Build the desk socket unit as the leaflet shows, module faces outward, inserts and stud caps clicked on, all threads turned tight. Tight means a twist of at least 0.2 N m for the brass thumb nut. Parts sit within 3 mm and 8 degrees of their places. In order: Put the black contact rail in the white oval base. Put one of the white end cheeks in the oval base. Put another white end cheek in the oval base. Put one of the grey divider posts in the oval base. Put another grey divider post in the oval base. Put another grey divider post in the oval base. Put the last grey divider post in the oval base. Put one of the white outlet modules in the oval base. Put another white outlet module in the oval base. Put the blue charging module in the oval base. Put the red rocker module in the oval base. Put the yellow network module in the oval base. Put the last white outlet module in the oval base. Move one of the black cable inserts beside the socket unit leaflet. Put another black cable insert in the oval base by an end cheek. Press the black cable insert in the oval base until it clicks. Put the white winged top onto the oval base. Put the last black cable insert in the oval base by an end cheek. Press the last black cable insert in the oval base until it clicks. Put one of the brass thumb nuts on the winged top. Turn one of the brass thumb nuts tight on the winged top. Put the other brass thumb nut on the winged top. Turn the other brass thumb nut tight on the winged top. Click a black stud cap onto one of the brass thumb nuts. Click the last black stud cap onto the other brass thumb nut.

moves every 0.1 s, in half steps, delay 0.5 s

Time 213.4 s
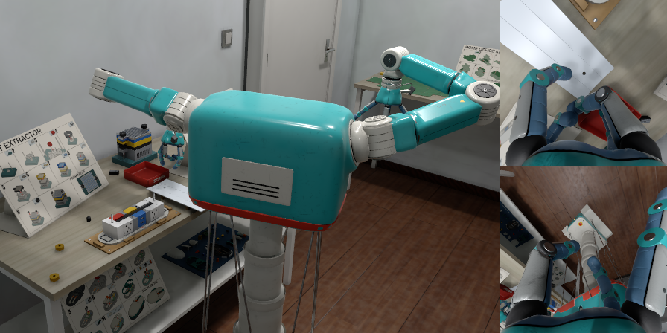C525 R611639645500600500468500405019t500484623i593500611m500516623r404500608e660602594 L432698685486596475443472422000t500482599i528500623m500481587r472500623e388618655

L429500533521428518500
L429500533522428516500
L430500531522428516500
L430498531523428514500
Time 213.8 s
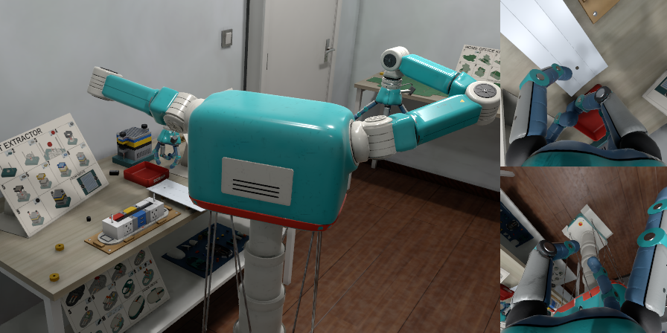C525 R611639645500600500468500405019t500484623i593500611m500516623r404500608e660602594 L427698687486597478461474412000t500482599i528500623m500481587r472500623e387616653

L430498531524430515500
L429498533524430515500
L431500533524428515500
L432500531525428513500
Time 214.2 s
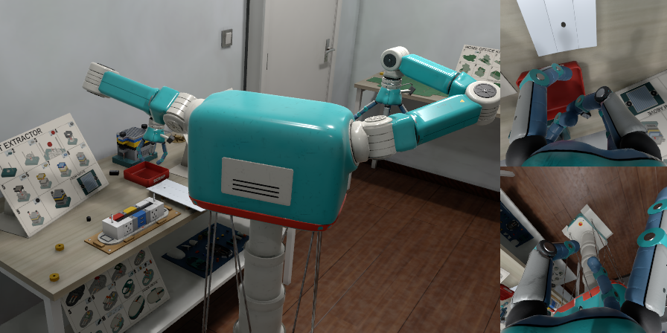C525 R611639645500600500468500405019t500484623i593500611m500516623r404500608e660602594 L412699695483598485514488402000t500483599i528500623m500481587r472500623e386612649

L432500531526428511500
L431500533526430511500
L433510540526434511500
L439520547524444510500
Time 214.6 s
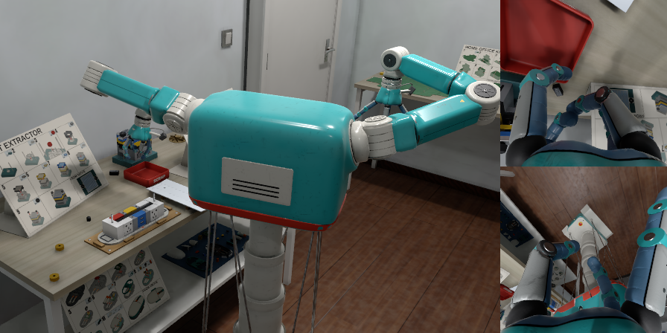C525 R611639645500600500468500405019t500484623i593500611m500516623r404500608e660602594 L397699702479597492563508423000t500482599i528500623m500481587r472500623e385611647

L463536544515466505500
L487546538506486502500
L497546522
L499540508
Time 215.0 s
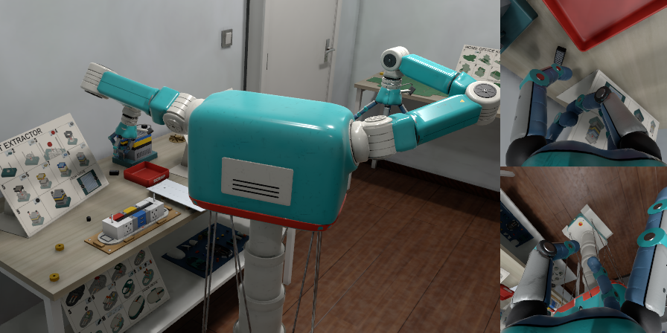C525 R611639645500600500468500405019t500484623i593500611m500516623r404500608e660602594 L382699710473596497592525469000t500483598i528500623m500481587r472500623e385613648

L500522500
L501506498
hold
hold
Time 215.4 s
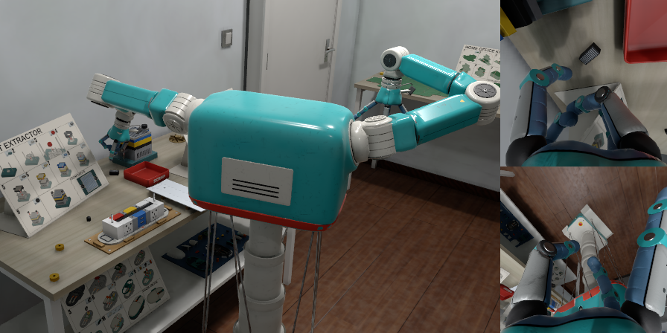C525 R611639645500600500468500405019t500484623i593500611m500516623r404500608e660602594 L373707719470595500595530500000t500482599i528500623m500481587r472500623e387624654

L499522497501498503500
L498544495501496503500e509526512
L499544496499496502500e512524515
L501528498
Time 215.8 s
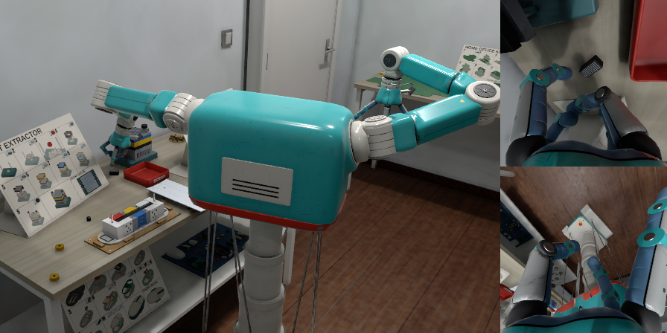C525 R611639645500600500468500405019t500484623i593500611m500516623r404500608e660602594 L373713721469595500595531500000t500483599i528500623m500481587r472500623e389628656

L501522498
L499518497
hold
hold
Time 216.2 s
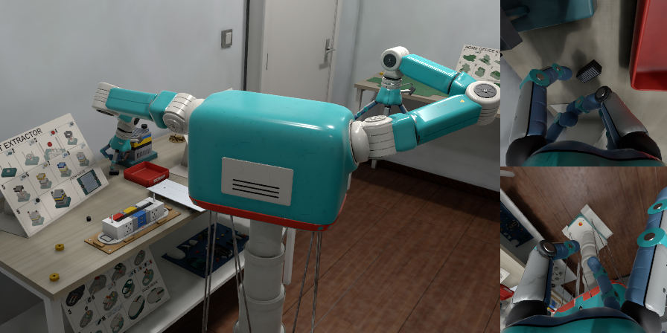C525 R611639645500600500468500405019t500484623i593500611m500516623r404500608e660602594 L373718720468595500595532501000t500482599i528500623m500481587r472500623e390631657

hold
L498498499
hold
hold
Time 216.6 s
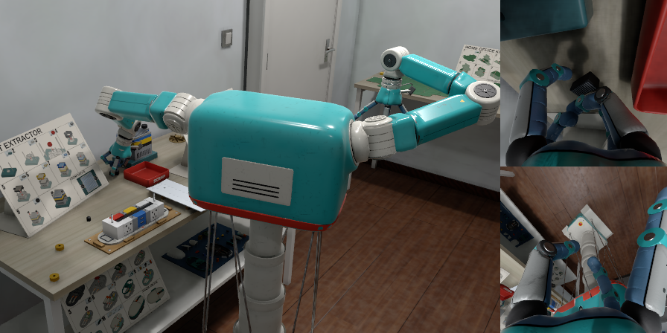C525 R611639645500600500468500405019t500484623i593500611m500516623r404500608e660602594 L373724720468595499595532502000t500482599i528500623m500481587r472500623e391635659

hold
hold
Li492500502r508500502
hold
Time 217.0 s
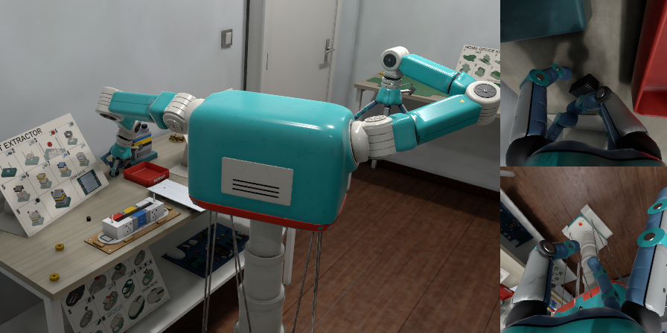C525 R611639645500600500468500405019t500484623i593500611m500516623r404500608e660602594 L373724720468595499595532502000t500483599i528500623m500481587r472500623e391635659

Li492500501r508500501
Li492500501r512500498
Li491500500
Li491500500
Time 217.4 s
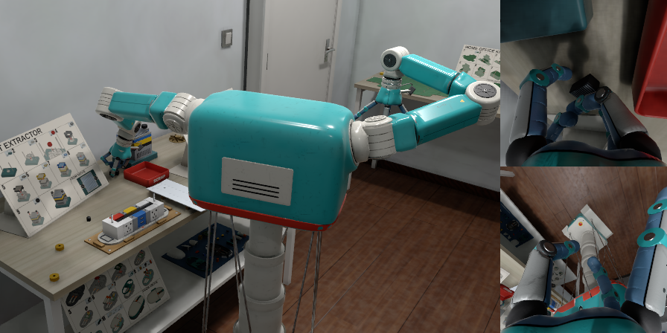C525 R611639645500600500468500405019t500484623i593500611m500516623r404500608e660602594 L373724720468595499595532502000t500482599i528500623m500481587r472500623e391635659

Li489500498
Lr502500500
Lr504500499
Lr506500499
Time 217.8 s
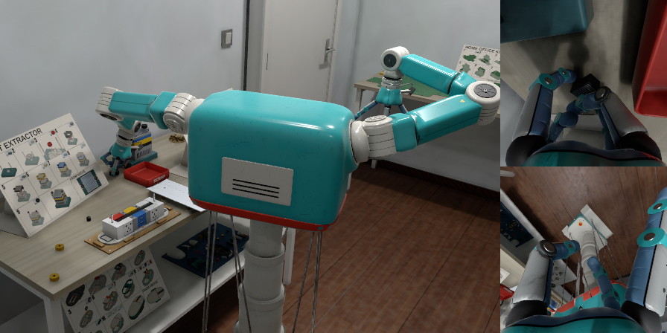C525 R611639645500600500468500405019t500484623i593500611m500516623r404500608e660602594 L373724720468595500595532502000t500483598i521500625m500481587r481500625e391635659

Lr509500497
Lr510500496
L501498498r511500495
L501484498r512500493
